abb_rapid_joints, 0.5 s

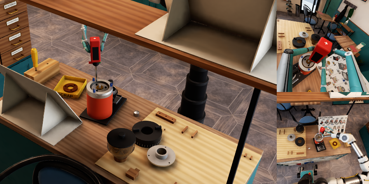R joints 97 94 -96 111 -53 41 -134, 545 -297 1179, 61 60 -52, 69 -72 -2, 32, tips 0 -38 198, 11 10 196, -10 10 195. Torso joints 406. Base. Camera 1653 625 1991, -70 -42 -58, -55 83 6
MoveAbsJ [97.0,93.6,-96.2,110.6,-53.1,40.8,-133.9], vmax, fine, tool0;
g_MoveTo 32.0;
Set_thumb [0.0,-38.3,198.1];
Set_index [10.9,10.3,195.5];
Set_middle [-10.0,9.7,195.5];
Set_torso [406.2];
Set_base [0.0,0.0,0.0];

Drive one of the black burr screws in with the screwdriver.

MoveAbsJ [95.7,93.8,-97.4,110.8,-52.3,39.0,-136.0], vmax, fine, tool0;
g_MoveTo 28.2;
Set_thumb [0.0,15.7,178.1];
Set_index [-1.1,-22.7,184.5];
Set_middle [5.0,-23.3,182.4];
Set_base [0.0,-0.2,0.0];
